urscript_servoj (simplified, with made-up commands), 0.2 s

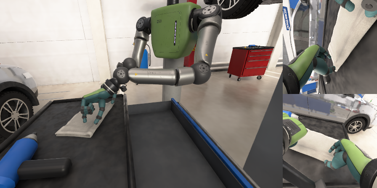R joints 21 4 -39 101 -24 -98 97, 550 -72 866, 34 19 -92, 53 -85 2, 19, tips 15 23 124, 15 71 125, 6 44 74, -10 41 66, -21 39 59. L joints 47 13 -57 74 16 -47 -17, 696 16 866, 56 28 -78, -49 87 -4, 19, tips 15 -23 124, 15 -71 125, 6 -43 74, -10 -40 66, -22 -39 59. Camera 877 465 1163, -68 -62 -40, -66 75 -4
right: servoj([0.3665, 0.0729, -0.6833, 1.7664, -0.4269, -1.7036, 1.6911])
right: rq_move(205)
right: set_thumb([0.015, 0.023, 0.124])
right: set_index([0.015, 0.071, 0.125])
right: set_middle([0.006, 0.044, 0.074])
right: set_ring([-0.010, 0.041, 0.066])
right: set_little([-0.021, 0.039, 0.059])
left: servoj([0.8121, 0.2270, -0.9903, 1.2986, 0.2869, -0.8245, -0.2880])
left: rq_move(204)
left: set_thumb([0.015, -0.023, 0.124])
left: set_index([0.015, -0.071, 0.125])
left: set_middle([0.006, -0.043, 0.074])
left: set_ring([-0.010, -0.040, 0.066])
left: set_little([-0.022, -0.039, 0.059])

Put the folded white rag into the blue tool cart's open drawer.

right: rq_move(206)
right: set_thumb([0.015, 0.024, 0.124])
left: servoj([0.7300, 0.1669, -0.8364, 1.3033, 0.2398, -0.8543, -0.4234])
left: set_index([0.016, -0.071, 0.125])
left: set_little([-0.021, -0.040, 0.059])
